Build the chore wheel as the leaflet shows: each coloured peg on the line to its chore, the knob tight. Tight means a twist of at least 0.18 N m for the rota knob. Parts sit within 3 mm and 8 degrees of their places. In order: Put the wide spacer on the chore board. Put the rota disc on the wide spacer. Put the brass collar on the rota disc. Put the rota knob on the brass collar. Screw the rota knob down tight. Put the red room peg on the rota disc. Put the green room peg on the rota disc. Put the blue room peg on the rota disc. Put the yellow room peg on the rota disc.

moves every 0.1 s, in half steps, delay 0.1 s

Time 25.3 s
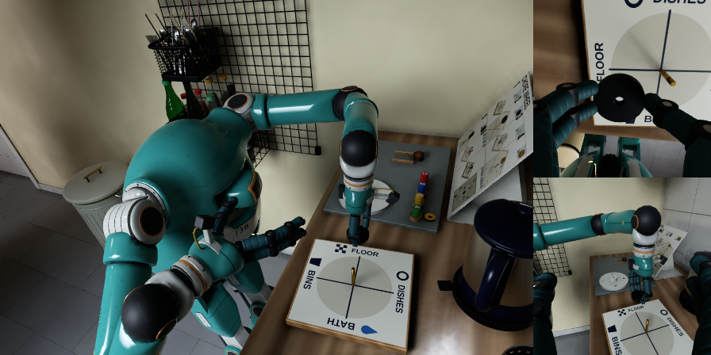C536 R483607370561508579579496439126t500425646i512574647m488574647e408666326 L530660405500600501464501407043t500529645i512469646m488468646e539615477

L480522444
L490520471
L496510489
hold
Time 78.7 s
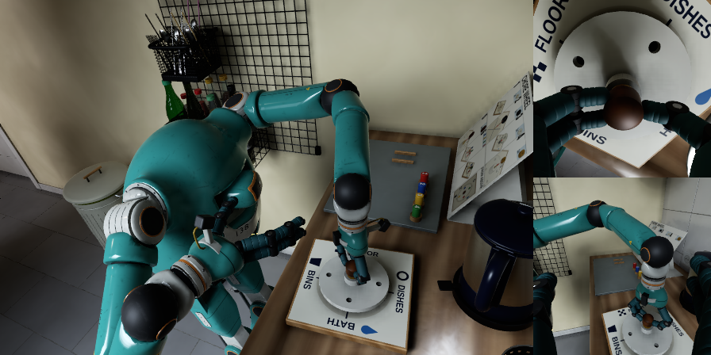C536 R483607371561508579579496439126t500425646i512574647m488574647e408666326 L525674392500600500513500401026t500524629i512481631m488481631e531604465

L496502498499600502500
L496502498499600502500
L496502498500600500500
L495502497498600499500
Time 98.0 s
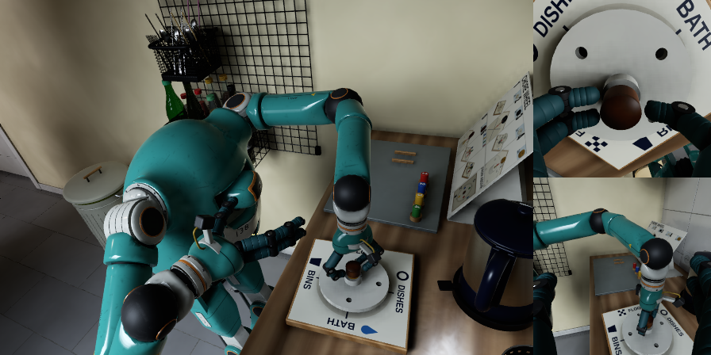C536 R483607370561508579579496439126t500425646i512574647m488574647e408666326 L525675391500600500413500451039t500529629i512473631m488472631e533609465

L500500500500398500500
L500498500500398500500
L500500500500398500500
L500500500502398501500
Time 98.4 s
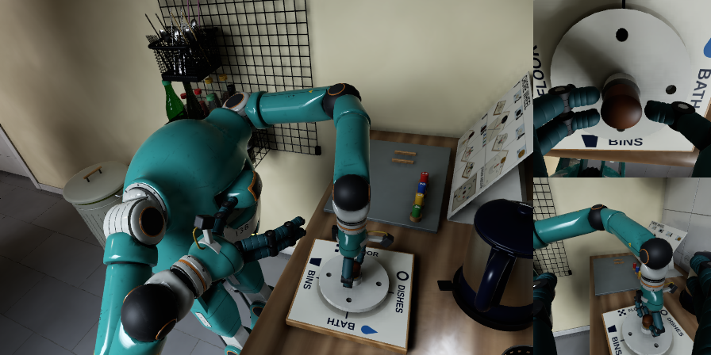C536 R483607370561508579579496439126t500425646i512574647m488574647e408666326 L525675391500600499473499404039t500529629i512473631m488472631e532606465

L500500500500398500500
L500500500501398498500
L500500500500398500500
L500500500500398500500e489478495
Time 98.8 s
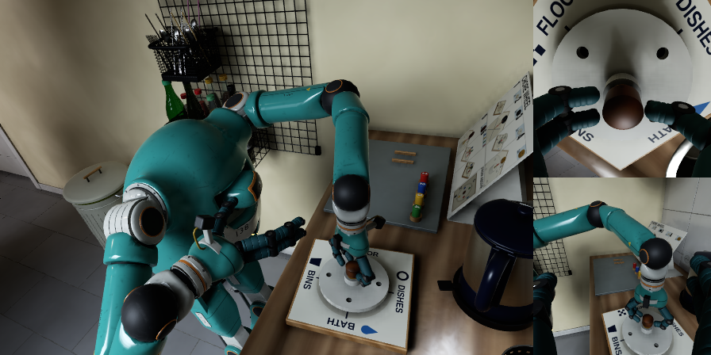C536 R483607370561508579579496439126t500425646i512574647m488574647e408666326 L525675392501600500549499413039t500529629i512473631m488472631e531603465

L500500500500398500500
L500500500500398500500
L500502500500398500500
L501498498500398500500
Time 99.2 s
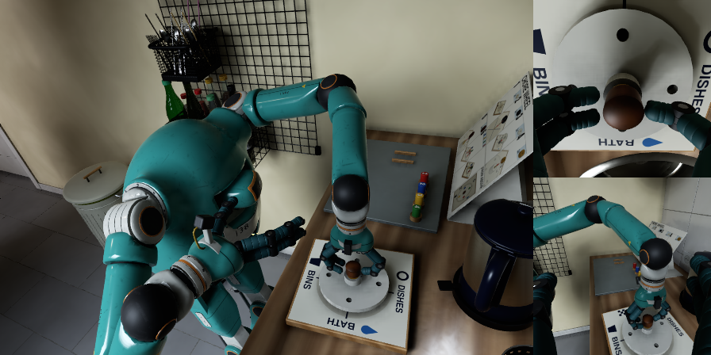C536 R483607370561508579579496439126t500425646i512574647m488574647e408666326 L525675391501600499593499463039t500529629i512473631m488472631e529599464

L500498500500400500500
L502500501500400500500
L500500500500398500500
L500500500500404500500
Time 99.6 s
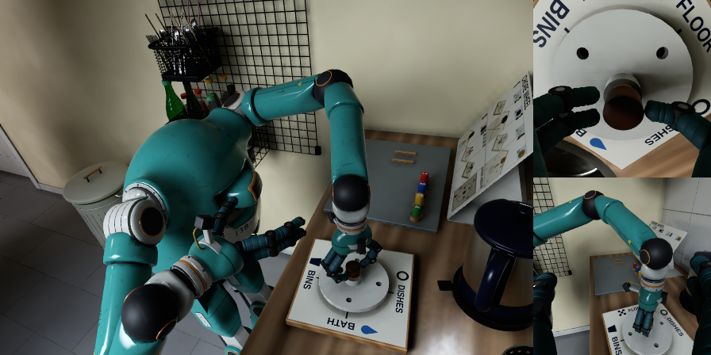C536 R483607370561508579579496439126t500425646i512574647m488574647e408666326 L525675391501600500588499548039t500529629i512473631m488472631e526595463

L500500500500442500500
L500500500500480500500
hold
hold
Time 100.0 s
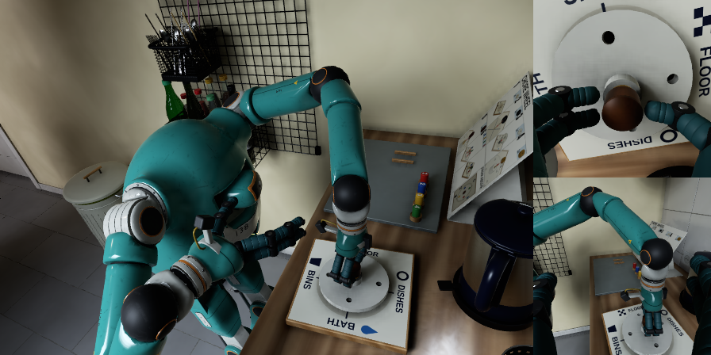C536 R483607370561508579579496439126t500425646i512574647m488574647e408666326 L525675391501600500557499582039t500529629i512473631m488472631e525593462

Lt500494501i500505500m500505500
Lt500493501
Lt500494500i500505500m500505500
Lt500501500i500505500m500505500
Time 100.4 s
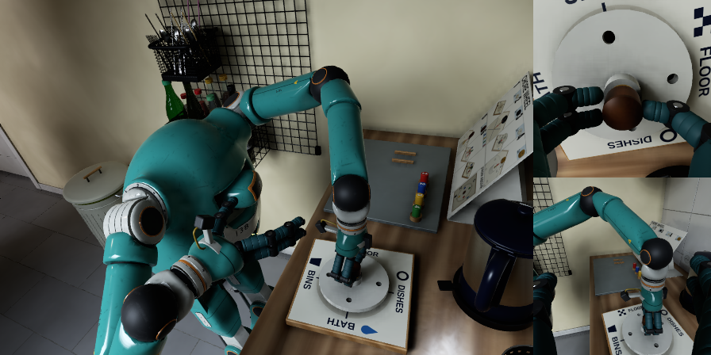C536 R483607370561508579579496439126t500425646i512574647m488574647e408666326 L525675392501600500558499582031t500524630i512477631m488476631e525593462

Lt500502499i500505500m500505500
Lt500502499i500505500m500501500
Lt500497498i500502499m500502499
Lt500490496i500505497m500506497
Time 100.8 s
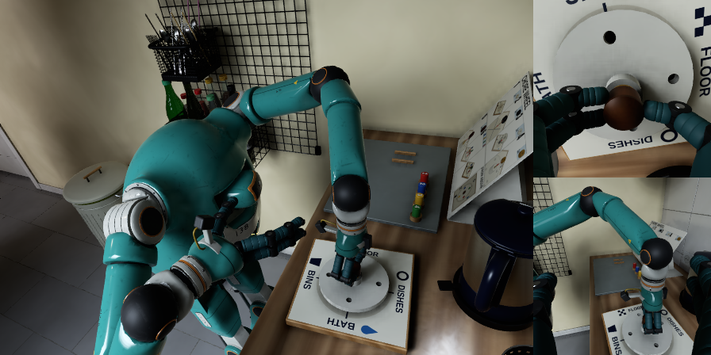C536 R483607370561508579579496439126t500425646i512574647m488574647e408666326 L525675391501600500558500582028t500525629i512481631m488480631e525593462

Lt500485493i500509494m500510494
Lt500489495i500508496m500508496
L500500500500506500500t500488495i500510496m500510496
L500500500500542500500
L500500500500582500500
L500500500500598500500
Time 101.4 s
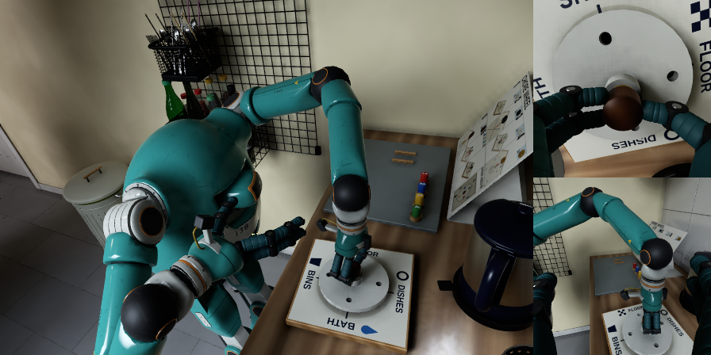C536 R483607370561508579579496439126t500425646i512574647m488574647e408666326 L525675391501600500568500573026t500523629i512481631m488480631e525594462

L500500500502602501500t500487494i500511495m500511495
L500500500502602501500t500486493i500512494m500513494
L498500499500602500500t500484492i500514493m500514493e506512501
L498500499498602499500
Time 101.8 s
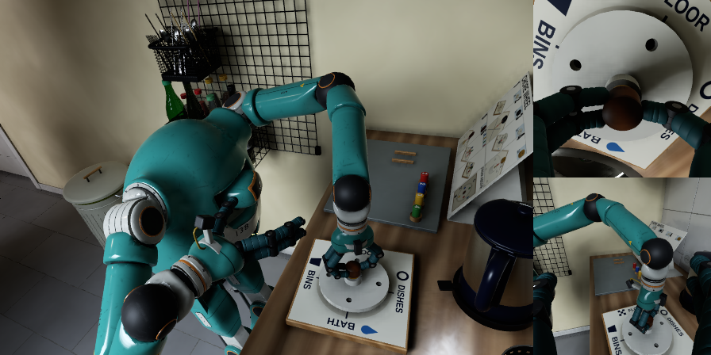C536 R483607370561508579579496439126t500425646i512574647m488574647e408666326 L525675392500600500600500505026t500523629i512481631m488480631e528598463

L498500499500602500500
L498500499500600500500
L498500499500600500500
L498500499500602500500
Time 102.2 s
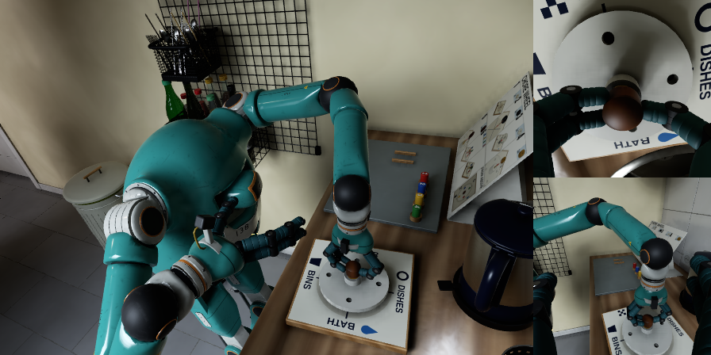C536 R483607370561508579579496439126t500425646i512574647m488574647e408666326 L525675392501600500581499442026t500523629i512481631m488480631e530601464

L496500498500602500500
L496500498500602500500
L496500498500602500500
L496500498500602500500
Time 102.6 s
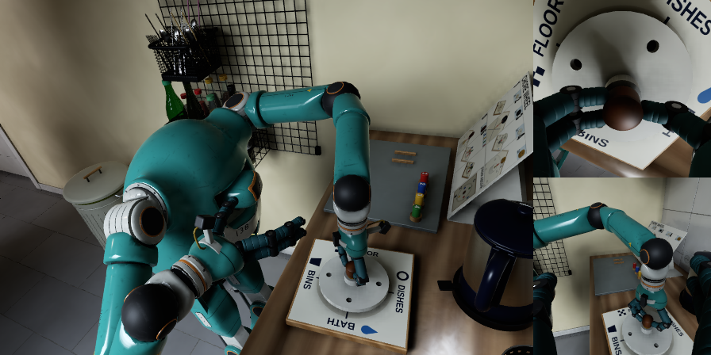C536 R483607370561508579579496439126t500425646i512574647m488574647e408666326 L525675392501600500508500400026t500523629i512481631m488480631e531605465

L496500500499602502500e504508502
L496500500499602502500
L496500500500602500500
L496500500500602500500
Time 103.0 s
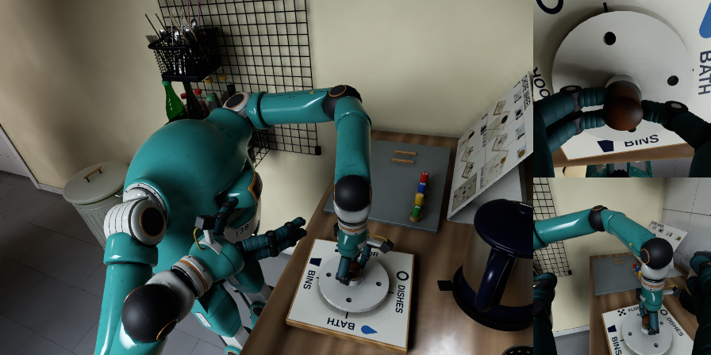C536 R483607370561508579579496439126t500425646i512574647m488574647e408666326 L526675391500600500436500423026t500523629i512481631m488480631e532608465

L496500500500598500500
L496500500499580502500
L496500500501560503500
L496500500500550500500
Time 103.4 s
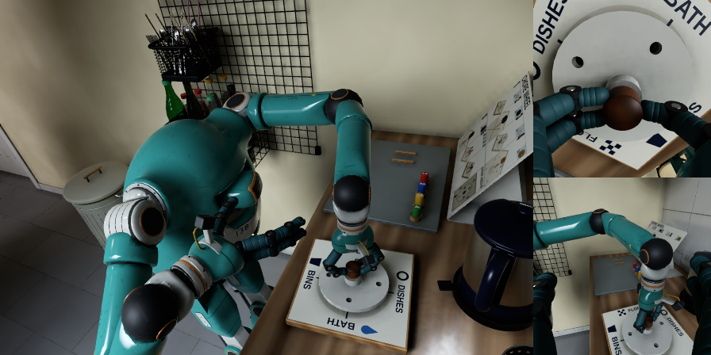C536 R483607370561508579579496439126t500425646i512574647m488574647e408666326 L525675391501600500401501483026t500523629i512481631m488480631e533610465

L497500501500548500500
L497500501499548502500
L497502501499548502500
L497500501502550501500
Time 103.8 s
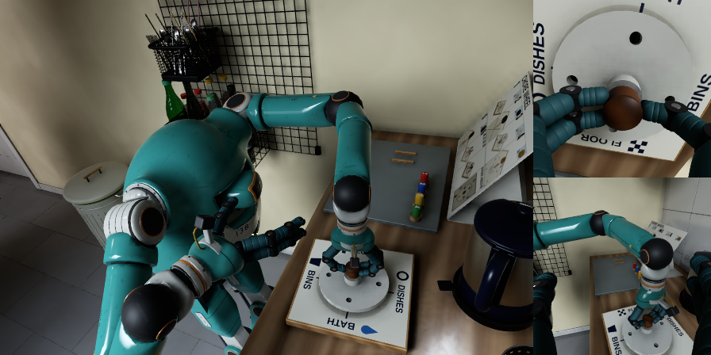C536 R483607370561508579579496439126t500425646i512574647m488574647e408666326 L525675391501600500402501521026t500523629i512481631m488480631e533612465

L497500501502548501500
L497500501500534500500
L497500501500522500500
L500500500500492500500
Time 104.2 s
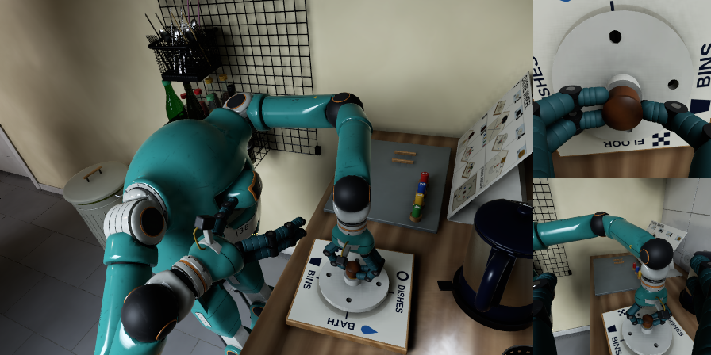C536 R483607370561508579579496439126t500425646i512574647m488574647e408666326 L525675391501600500414501551026t500523629i512481631m488480631e533613465

hold
hold
hold
Lt500485493i500514492
L500500500502504501500
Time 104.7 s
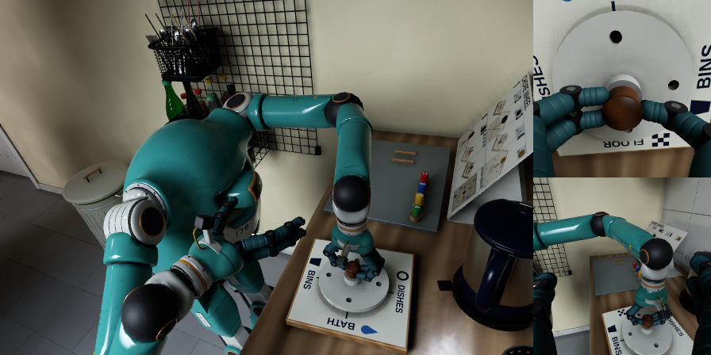C536 R483607370561508579579496439126t500425646i512574647m488574647e408666326 L525675391501600500412501548026t500523629i512481631m488480631e533613465

L500500500502516501500
L500500500500528500500
L499500502500530500500
L500500500500530500500
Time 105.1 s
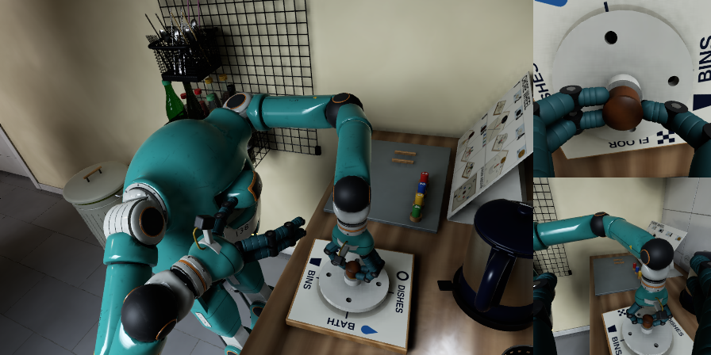C536 R483607370561508579579496439126t500425646i512574647m488574647e408666326 L525675391501600500419501558026t500523630i512481631m488480631e533613465

L500500500500532500500
L500500500500526500500
hold
hold
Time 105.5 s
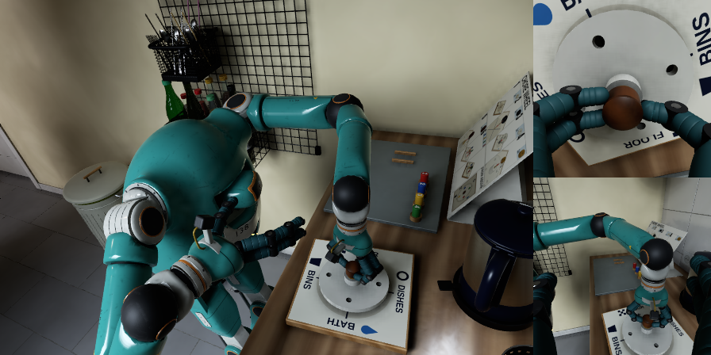C536 R483607370561508579579496439126t500425646i512574647m488574647e408666326 L525675391501600500433501574026t500523630i512481631m488480631e533614465

L500500500499514502500
L500500500499526502500
L500500500502520501500
hold
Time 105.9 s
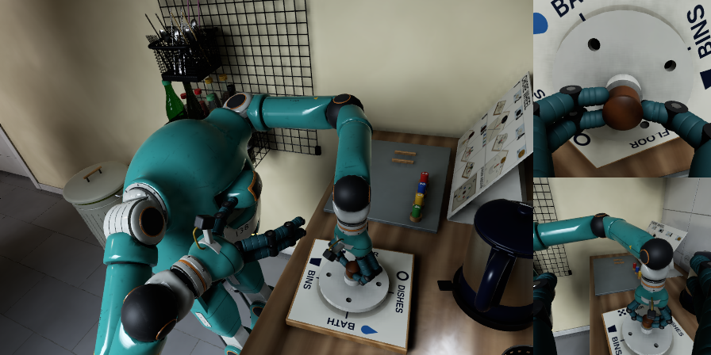C536 R483607370561508579579496439126t500425646i512574647m488574647e408666326 L525675391501600500440501580026t500523630i512481631m488480631e534614466

hold
hold
Lt500487496i500513495m500512496
Lt500500507i500500507m500499508
L500500500500502500500t500524518i500474518m500474518
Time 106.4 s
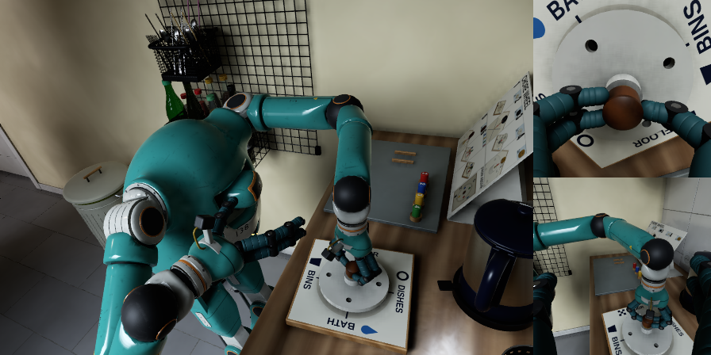C536 R483607370561508579579496439126t500425646i512574647m488574647e408666326 L525675391501600500443500582026t500523630i512481631m488480631e533614465

Lt500545515i500451515m500452515
Lt500545507i500451506m500452506
Lt500526499
Lt500512497m500488497
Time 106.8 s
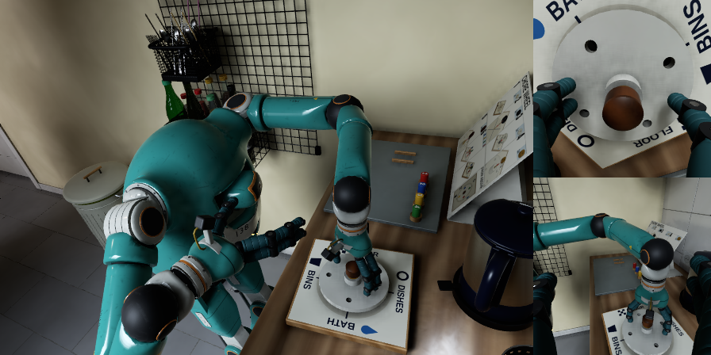C536 R483607370561508579579496439126t500425646i512574647m488574647e408666326 L525675391501600500443500582108t500563648i512438649m488438649e533614465

hold
hold
L500484500499496502500t500490500i500508500m500508500
L501464503496492503500t500487500i500512500m500512500
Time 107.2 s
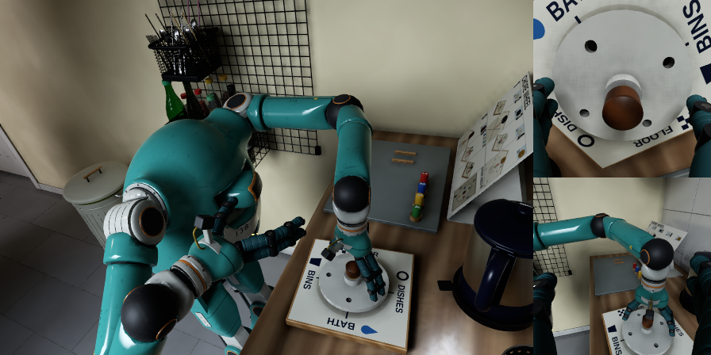C536 R483607370561508579579496439126t500425646i512574647m488574647e408666326 L525675391501600500443500582126t500574645i512427647m488426647e533614465

L509454509494484504500t500489500i500511500m500511500
L517452515492474507500t500492499i500510499m500510499
L524458520491468509500t500494500i500511500m500511500
L527468522489468508500t500495500i500511500m500511500
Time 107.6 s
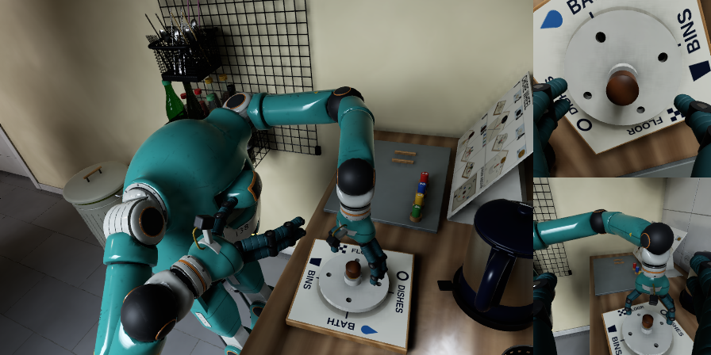C536 R483607370561508579579496439126t500425646i512574647m488574647e408666326 L527666393498600496433501575103t500560646i512441647m488440647e535610470

L528476524489468508500t500494500i500512500m500512500
L527482526489468508500t500493500i500511500m500511500
L530486525488468506500t500492500i500511500m500512500
L528490524487468505500t500492500i500512500m500512500
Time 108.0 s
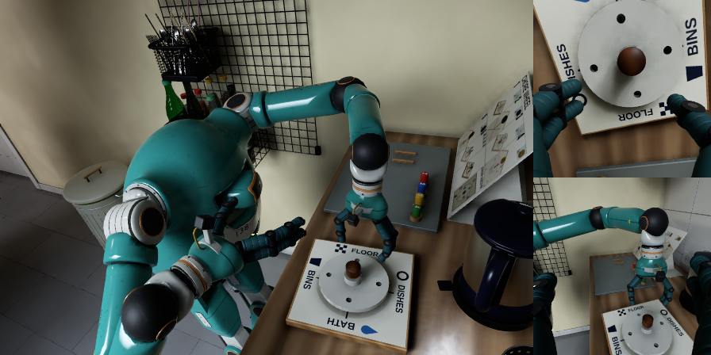C536 R483607370561508579579496439126t500425646i512574647m488574647e408666326 L533660398494599486417502556081t500553646i512455647m488455647e539609480

L526490524487468505500t500492500i500512500m500512500
L526492525488468503500t500492500i500512500m500512500
L526494525488468503500t500491500i500505500m500505500
L526496524488468503500t500489500i500506500m500506500e505494551
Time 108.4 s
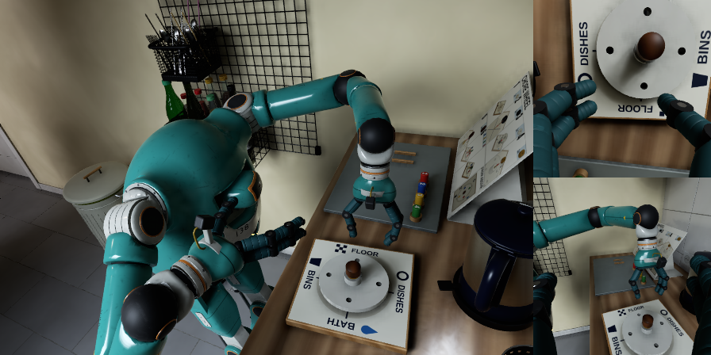C536 R483607370561508579579496439126t500425646i512574647m488574647e408666326 L539658403496597475406504533058t500543646i512468647m488469647e542609492

L525496523487468500500t500488500
L525496523487468498500t500495500i500502500m500501500
L525496523487468498500t500493498i500507498m500507498
L525496523487468498500t500496500i500501500m500501500
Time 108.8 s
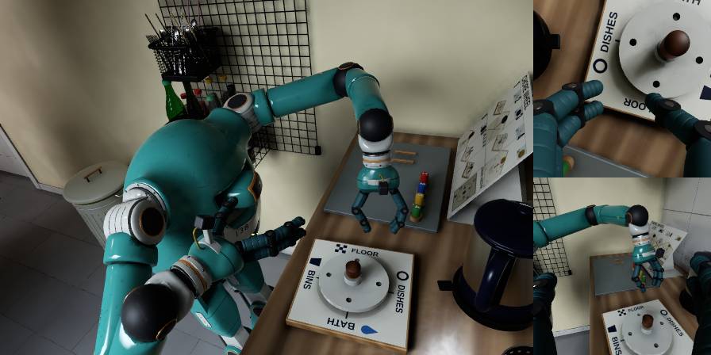C536 R483607370561508579579496439126t500425646i512574647m488574647e408666326 L545657408503594465401506508040t500531646i512474647m488474647e543608503

L525496523486468498500t500492498i500505499m500505499
L524496525486468496500t500485496i500510497m500510497
L526496525489468495500t500500501i500498500m500498500
L526496524489468495500i500495501m500495501
